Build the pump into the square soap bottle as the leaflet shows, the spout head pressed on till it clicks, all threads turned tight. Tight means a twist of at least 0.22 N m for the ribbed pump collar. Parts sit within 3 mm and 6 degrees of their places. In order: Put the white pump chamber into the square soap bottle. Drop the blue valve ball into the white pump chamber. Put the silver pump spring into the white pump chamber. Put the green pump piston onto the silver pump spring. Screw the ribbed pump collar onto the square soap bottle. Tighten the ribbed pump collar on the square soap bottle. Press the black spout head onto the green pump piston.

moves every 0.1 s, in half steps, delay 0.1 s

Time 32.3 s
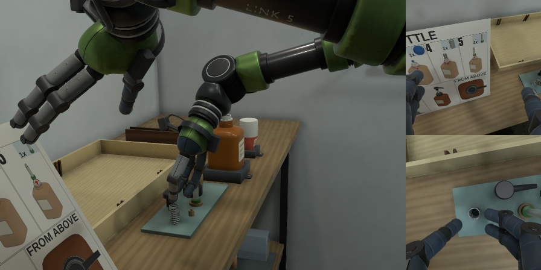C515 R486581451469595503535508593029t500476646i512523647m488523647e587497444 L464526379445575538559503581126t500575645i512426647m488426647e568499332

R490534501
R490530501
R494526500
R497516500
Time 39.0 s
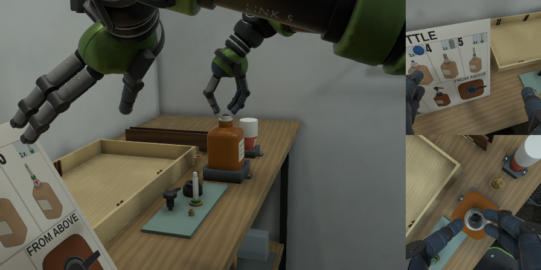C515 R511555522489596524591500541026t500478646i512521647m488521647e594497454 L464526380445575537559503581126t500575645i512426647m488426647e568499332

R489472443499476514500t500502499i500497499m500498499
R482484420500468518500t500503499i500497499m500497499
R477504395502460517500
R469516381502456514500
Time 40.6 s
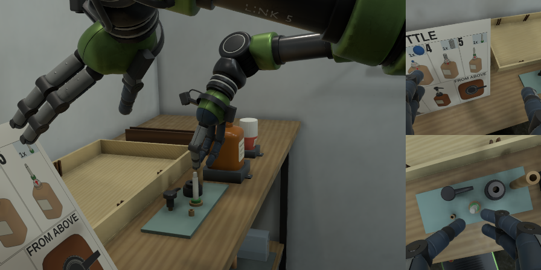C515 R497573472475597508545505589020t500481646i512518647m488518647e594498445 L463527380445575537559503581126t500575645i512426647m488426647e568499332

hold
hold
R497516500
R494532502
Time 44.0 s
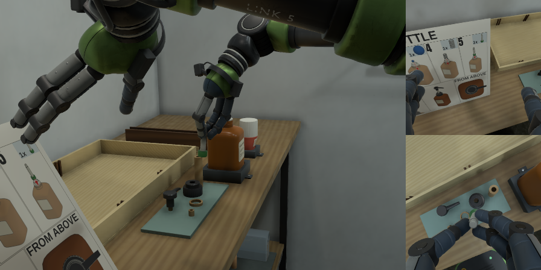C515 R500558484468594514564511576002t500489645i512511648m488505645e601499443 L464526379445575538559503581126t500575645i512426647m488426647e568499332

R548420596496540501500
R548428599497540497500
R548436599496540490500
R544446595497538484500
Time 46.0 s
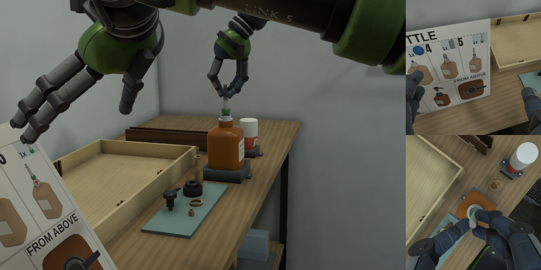C515 R512545521486596523591503541002t500489645i512510647m488505645e595497453 L463527380445575537559503581126t500575645i512426647m488426647e568499332

R501524499
R503528497
R503528497t500503499i500495498
R503522497t500501500i500498500
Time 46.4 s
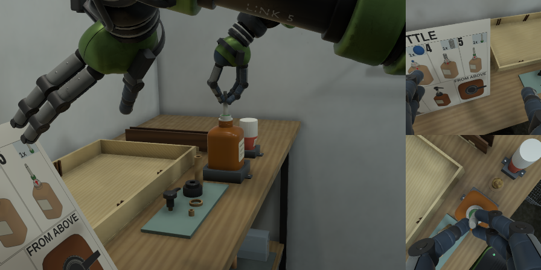C515 R512549521486596524591503541002t500489645i512510647m488505645e595497453 L464526380445575537559503581126t500575645i512426647m488426647e568499332

R501510499t500499500i500501500m500501500
Rt500498500i500502500m500503500
Rt500496499i500503499m500504500
Rt500495499i500504499m500505500
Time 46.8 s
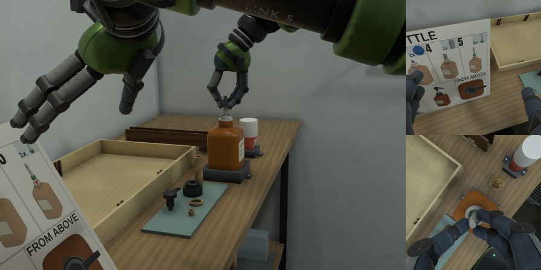C515 R512551521486596524591503541005t500487646i512512648m488506645e595497453 L464526380445575537559503581126t500575645i512426647m488426647e568499332

Rt500494500i500507499m500509501
Ri500505499m500509501
Ri500503500
Rm500504501
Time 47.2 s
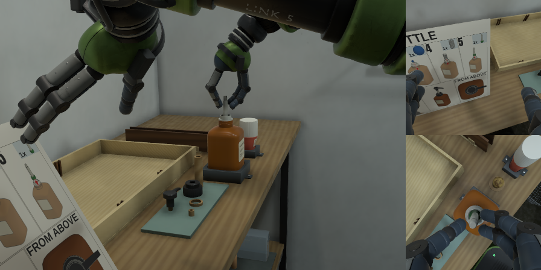C515 R512551521486596524591503541018t500481645i512518646m488515646e595497453 L464526380445575537559503581126t500575645i512426647m488426647e568499332

hold
hold
R501472499m500501500
R500446494t500496500i500504500m500505500
R487426477498504507500t500488500i500512500m500513500
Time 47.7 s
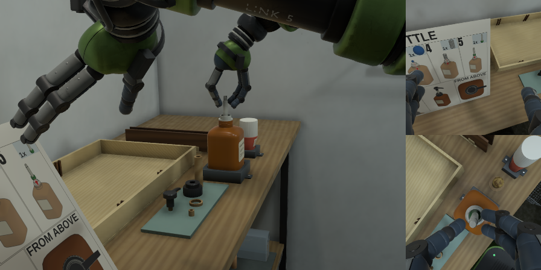C515 R512549521486596524591503541020t500481645i512518647m488518647e595497453 L464526380445575537559503581126t500575645i512426647m488426647e568499332

R473430452494508514500t500484500i500516500m500517500
R460462428492510524500
R454502418490512528500
R454550418490516528500
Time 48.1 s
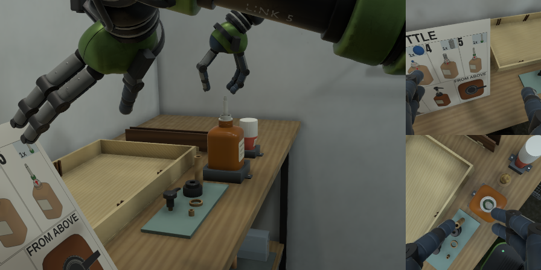C515 R507540514479595521592512537050t500466646i512533647m488533647e597498450 L464526380445575537559503581126t500575645i512426647m488426647e568499332

R456582424489518523500m500501500
R460604431488520516500
R461610435488522511500
R464606438486522499500
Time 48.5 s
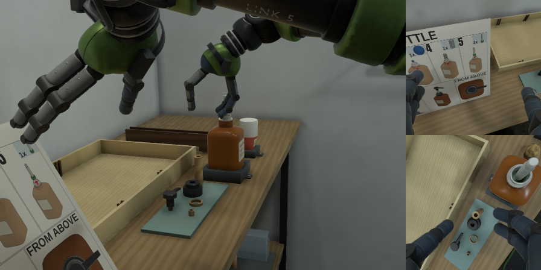C515 R499553501470594518593525526053t500464645i512535647m488535647e601499444 L464526379445575537559503581126t500575645i512426647m488426647e568499332

R465598443482522486500
R467586451480520475500
R471578459479518468500
R475570469478514466500
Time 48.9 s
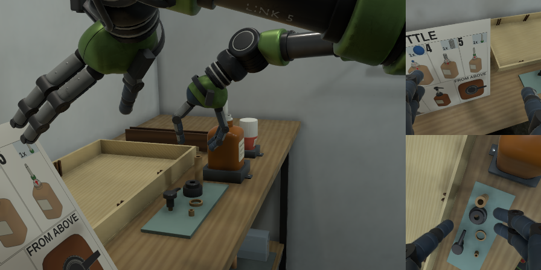C515 R493569492479597512597519512053t500464645i512535647m488535647e597499445 L464526380445575537559503581126t500575645i512426647m488426647e568499332

R482566476479512465500
R490558485483510472500
R495548491490506482500
R500530494
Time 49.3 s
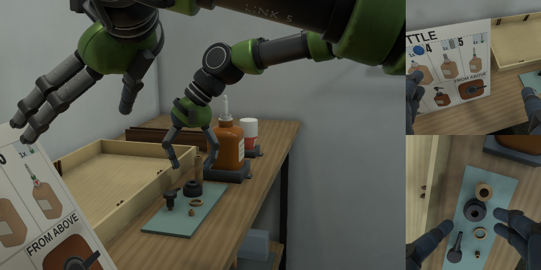C515 R491581488498600501600502504053t500464645i512535647m488535647e583495451 L463527380445575537559503581126t500575645i512426647m488426647e568499332

hold
hold
hold
hold
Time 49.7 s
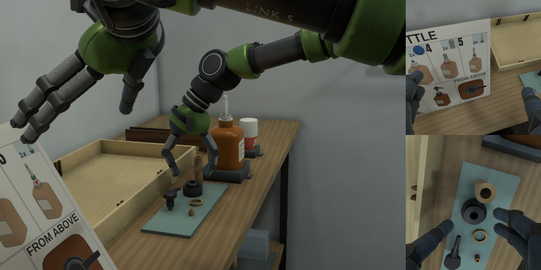C515 R491583488500600500600500503053t500464645i512535647m488535647e579493452 L464526380445575537559503581126t500575645i512426647m488426647e568499332

hold
R501516499
R503532500
R503542500
R503542500
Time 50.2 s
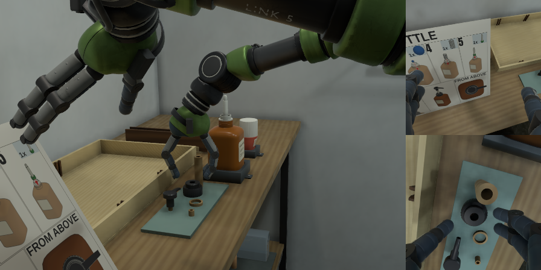C515 R491586488500600500600500503053t500464645i512535647m488535647e578493453 L464527380445575537559503581126t500575645i512426647m488426647e568499332

R501538499
R501532499
R501520499
hold
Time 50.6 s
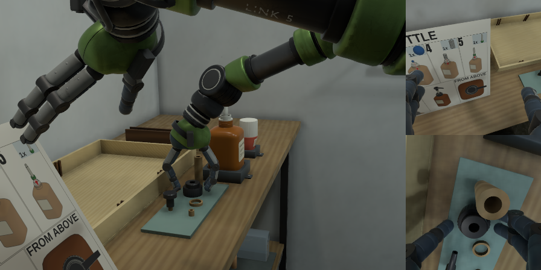C515 R491593488500600500600500504053t500464645i512535647m488535647e574491455 L463527380445575537559503581126t500575645i512426647m488426647e568499332

hold
Rt500504500i500495500m500496500
Rt500505500m500495500
Rt500505500i500495500m500495500
